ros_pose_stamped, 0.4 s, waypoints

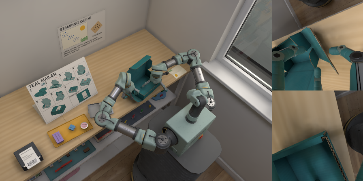R 467 -201 869, 13 -26 -95, -62 73 -29, 142, tips 0 -109 127, 94 55 129, -96 55 128. L 475 61 951, 4 -34 -94, -11 94 -34, 64, tips 0 38 141, 36 -20 143, -36 -21 144. Base. Camera -223 845 2360, 39 -47 -79, -67 -74 11
right_pose: {position: {x: 0.4669, y: -0.2013, z: 0.8685}, orientation: {x: -0.338, y: 0.929, z: -0.149, w: 0.018}}
right_gripper: {position: 0.1421}
right_thumb: {thumb_x: 0.0000, thumb_y: -0.1085, thumb_z: 0.1272}
right_index: {index_x: 0.0944, index_y: 0.0546, index_z: 0.1294}
right_middle: {middle_x: -0.0956, middle_y: 0.0555, middle_z: 0.1283}
left_pose: {position: {x: 0.4746, y: 0.0608, z: 0.9515}, orientation: {x: -0.057, y: 0.984, z: -0.171, w: 0.011}}
left_gripper: {position: 0.0642}
left_thumb: {thumb_x: 0.0000, thumb_y: 0.0381, thumb_z: 0.1414}
left_index: {index_x: 0.0355, index_y: -0.0204, index_z: 0.1432}
left_middle: {middle_x: -0.0357, middle_y: -0.0206, middle_z: 0.1437}
base: {forward: 0.0000, left: 0.0000, turn_left: 0.000}

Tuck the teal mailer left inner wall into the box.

right_pose: {position: {x: 0.4643, y: -0.2030, z: 0.8575}, orientation: {x: -0.345, y: 0.922, z: -0.176, w: -0.014}}
right_gripper: {position: 0.1415}
right_thumb: {thumb_x: 0.0000, thumb_y: -0.1086, thumb_z: 0.1270}
right_index: {index_x: 0.0952, index_y: 0.0552, index_z: 0.1288}
right_middle: {middle_x: -0.0829, middle_y: 0.0542, middle_z: 0.1370}
left_pose: {position: {x: 0.4706, y: 0.1253, z: 0.9524}, orientation: {x: -0.056, y: 0.951, z: -0.304, w: 0.016}}
left_gripper: {position: 0.0711}
left_thumb: {thumb_x: 0.0000, thumb_y: 0.0427, thumb_z: 0.1461}
left_index: {index_x: 0.0376, index_y: -0.0220, index_z: 0.1463}
left_middle: {middle_x: -0.0377, middle_y: -0.0222, middle_z: 0.1469}
base: {forward: 0.0000, left: -0.0002, turn_left: -0.001}
